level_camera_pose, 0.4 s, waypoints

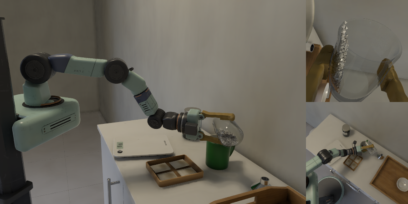R 225 282 694, 94 3 -35, 0 -100 -8, 67. Camera 439, 0 27 96, 100 -1 0
R556571424594503465500400492067

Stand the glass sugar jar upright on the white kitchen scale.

R553569425593513465500406465059
